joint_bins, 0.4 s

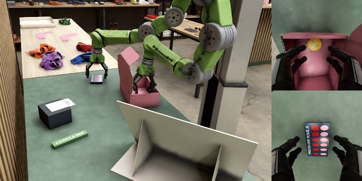R joints 15 18 27 41 151 99 -51, 578 -327 37, 6 1 -100, -99 -10 -6, 94, tips 18 -55 147, 18 55 146, -18 55 146, -18 -55 147. L joints -54 -21 30 95 128 127 22, 294 -42 76, 12 3 -99, 96 26 13, 58, tips 18 37 147, 18 -37 146, -18 -37 146, -18 37 146. Torso joints 815. Base. Camera 365 1128 637, -3 -90 -43, -100 1 4

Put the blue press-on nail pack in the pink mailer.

128 135 118 122 133 115 133 190 128 128 128 128 128 128 128 128 128 128 128 128 128 124 140 131 115 147 114 118 128 128 128 128 128 128 128 128 128 128 128 128 128 128 128 128
